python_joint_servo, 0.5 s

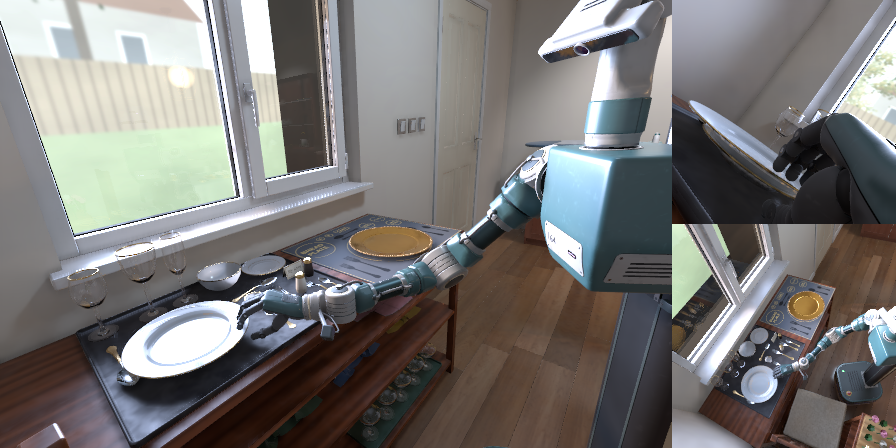R joints 37 12 -48 73 -50 -26 82, 738 40 800, 77 18 -62, 60 15 79, 27, tips 15 26 125, 22 68 125, 4 68 126, -12 68 121, -28 70 109. Torso joints 604. Base. Camera 391 605 1245, 20 -93 -31, -98 -19 -7
arm.servo_j([0.645, 0.203, -0.835, 1.270, -0.867, -0.457, 1.435])
arm.gripper.move(0.027)
arm.move_thumb(0.015, 0.026, 0.125)
arm.move_index(0.022, 0.068, 0.125)
arm.move_middle(0.004, 0.068, 0.126)
arm.move_ring(-0.012, 0.068, 0.121)
arm.move_little(-0.028, 0.070, 0.109)
torso.move(0.604)
base.move(0.000, 0.000, 0.000)

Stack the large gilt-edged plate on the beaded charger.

arm.servo_j([0.707, 0.107, -0.779, 1.072, -1.003, -0.362, 1.535])
arm.gripper.move(0.026)
arm.move_thumb(0.015, 0.026, 0.124)
arm.move_little(-0.028, 0.069, 0.109)
